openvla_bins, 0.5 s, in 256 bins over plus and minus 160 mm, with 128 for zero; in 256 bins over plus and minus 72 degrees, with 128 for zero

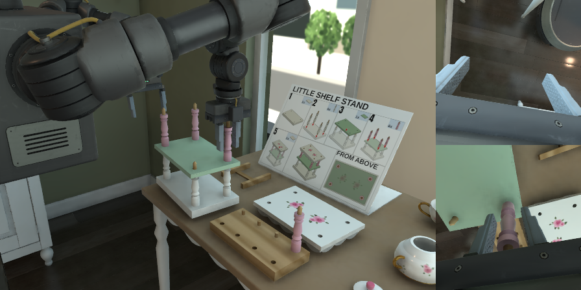R 26 -2 999, 0 92 38, 85 -20 49, 38. L -246 -121 1347, 12 97 23, -80 23 -56, 110. Base. Camera 567, 1 -92 -38

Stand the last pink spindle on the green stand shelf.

128 109 120 128 128 128 87 128 128 128 128 128 128 255 128 128 128
